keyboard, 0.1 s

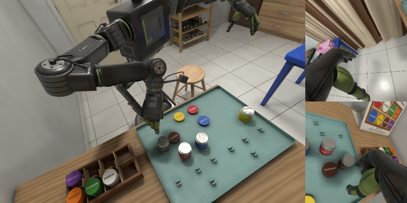R -52 476 315, 0 100 0, -27 0 -96, 36, tips 15 11 124, 15 82 125, 6 44 74, -10 40 66, -22 39 60. L 402 361 764, 0 100 0, -78 0 63, 96, tips 15 12 123, 21 -106 124, 4 -106 125, -13 -107 122, -28 -104 102. Base. Camera 570, -12 73 68, 99 17 0

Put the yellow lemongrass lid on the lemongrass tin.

R> d16 f2 w15
